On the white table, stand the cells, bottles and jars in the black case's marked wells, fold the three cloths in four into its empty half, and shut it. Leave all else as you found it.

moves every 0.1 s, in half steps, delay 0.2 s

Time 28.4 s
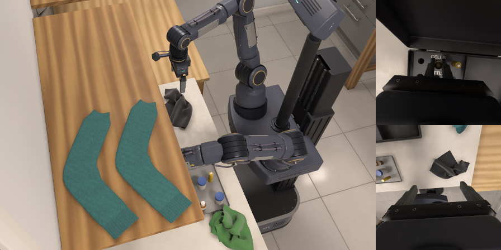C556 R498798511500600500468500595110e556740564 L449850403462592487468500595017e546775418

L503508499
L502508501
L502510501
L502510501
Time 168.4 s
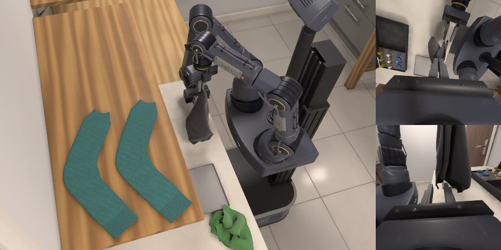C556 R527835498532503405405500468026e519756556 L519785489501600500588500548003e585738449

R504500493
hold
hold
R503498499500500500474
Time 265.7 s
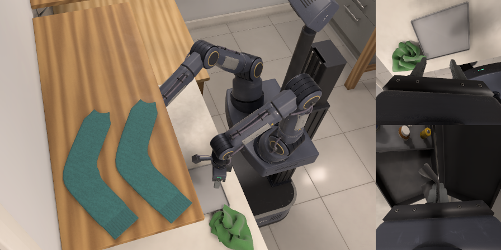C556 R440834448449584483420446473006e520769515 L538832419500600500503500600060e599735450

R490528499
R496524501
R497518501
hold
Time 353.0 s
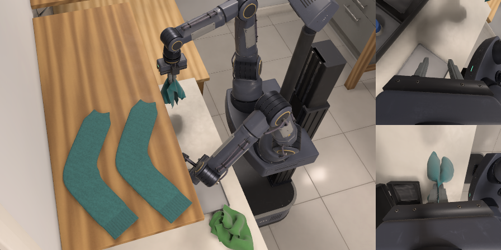C556 R491804514500600500592500540003e558736555 L516841444483574565572465560049e575744437

L478472598534522549500
L480468584531516546500
L485468569526510541500
L488470555521504537500
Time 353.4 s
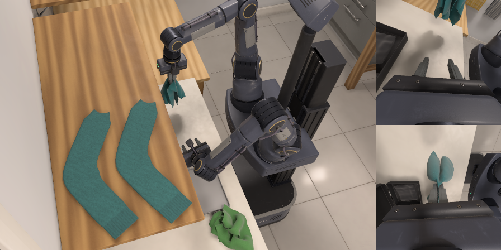C556 R491804514500600500592500540003e558736555 L511836466474548584590482539049e572747432

L490474543517502531500
L494482530512500521500
L498488518506500513500
L499492508504500508500
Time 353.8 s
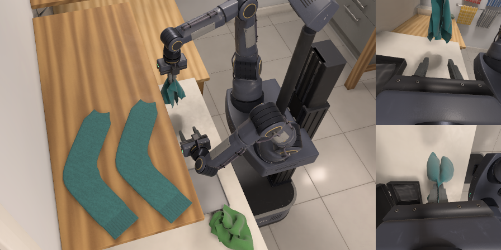C556 R491804514500600500592500540003e558736555 L508831475467530590594498535049e571749430

hold
hold
hold
hold
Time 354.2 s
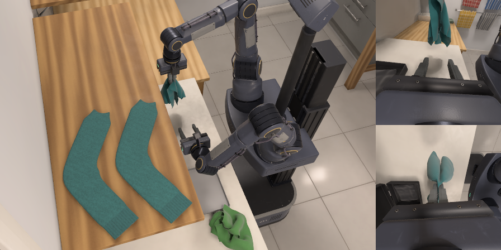C556 R491804514500600500592500540003e558736555 L508830476466527590594500535049e570749430

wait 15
L500496506
L497494514502500501493
L494492523506502502500
L490492528508502503486
L489488534508502503500
L487486540509502503489
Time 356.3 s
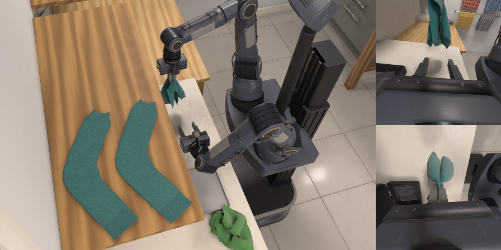C556 R491804514500600500592500540003e558736555 L507829480467525591594500534045e569750430

L485484544509502503500
L485484544509502503492
L485484544511500504500
L485486544511500504500
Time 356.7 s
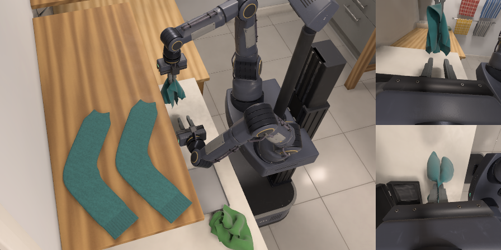C556 R491804514500600500592500540003e558736555 L503826488468518593594500533021e565751432

L487490544
L487496544504502501500
L489500540
L489502532500500500497
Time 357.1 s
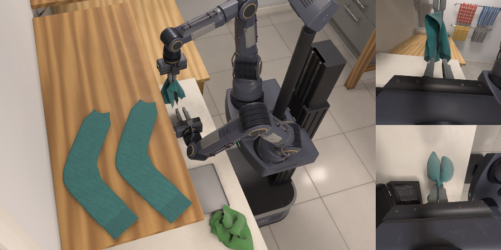C556 R491804514500600500592500540003e558736555 L500824498468511594595499532019e561753434

L492502529499500502497
L494500523499498502497
L496500518
L498500512500500500500
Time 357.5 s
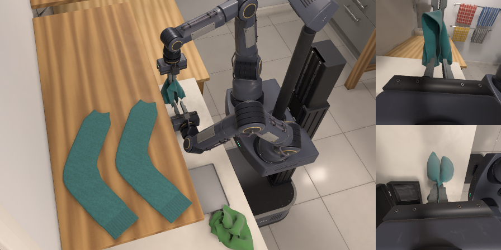C556 R491804514500600500592500540003e558736555 L497825505469511594595500532016e558754437

L500500506
hold
hold
hold
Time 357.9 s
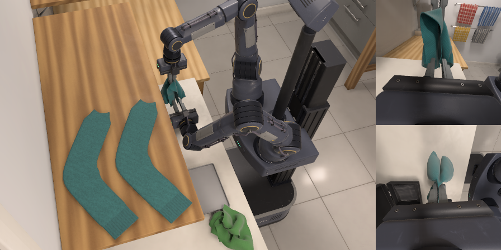C556 R491804514500600500592500540003e558736555 L496825507468511594595500532016e557754437

hold
L503498499
hold
hold
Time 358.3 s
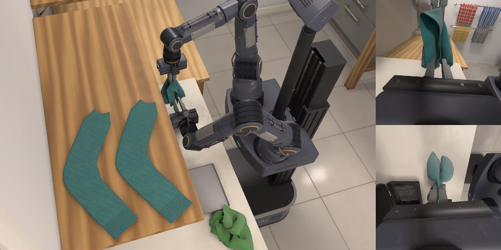C556 R491804514500600500592500540003e558736555 L497825507468511594595500532016e558754437

hold
hold
hold
hold
